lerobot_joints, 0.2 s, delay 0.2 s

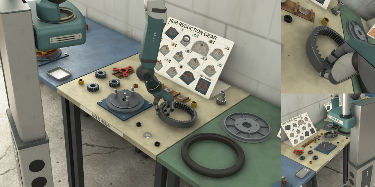R joints 13 85 103 -36 0, 467 -79 49, -14 3 -99, 96 -22 -15, 8, tips 17 35 124, 21 56 125, 1 60 125. Torso joints 969. Base. Camera -263 -1368 1084, 37 76 -54, 91 -42 3
{"j1.pos": 13.1, "j2.pos": 84.5, "j3.pos": 103.1, "j4.pos": -36.2, "j5.pos": -0.1, "grip.pos": 8, "thumb_x.pos": 16.6, "thumb_y.pos": 35.1, "thumb_z.pos": 123.7, "index_x.pos": 20.9, "index_y.pos": 56.0, "index_z.pos": 124.6, "middle_x.pos": 0.6, "middle_y.pos": 59.5, "middle_z.pos": 124.9, "t1.pos": 969.3, "forward.pos": 0.0, "left.pos": 0.0, "turn_left.pos": 0.0}

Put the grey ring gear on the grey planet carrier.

{"j1.pos": 13.1, "j2.pos": 75.3, "j3.pos": 100.0, "j4.pos": -11.0, "j5.pos": -0.1, "grip.pos": 0, "thumb_x.pos": 24.4, "thumb_y.pos": 86.4, "thumb_z.pos": 87.3, "index_x.pos": 18.2, "index_y.pos": 22.6, "index_z.pos": 103.1, "middle_x.pos": 5.2, "middle_y.pos": 39.9, "middle_z.pos": 114.7, "t1.pos": 969.6, "forward.pos": 0.0, "left.pos": 0.0, "turn_left.pos": 0.0}
